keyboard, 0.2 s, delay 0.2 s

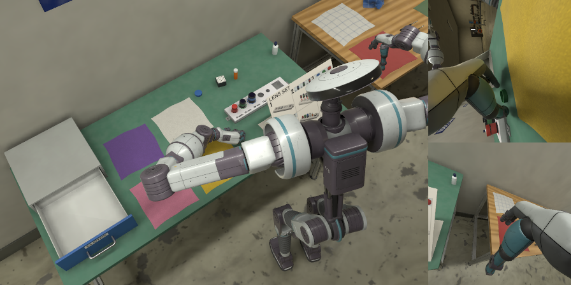R 745 1460 1403, 0 100 0, -14 0 99, 119, tips 21 -14 152, 30 130 154, 6 130 155. L 33 1721 1149, 26 59 76, -95 0 33, 38, tips 21 -18 153, 21 -98 154, 8 -54 93. Base. Camera 1742, -4 85 53, 100 5 0

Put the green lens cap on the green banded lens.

L> f2 x1
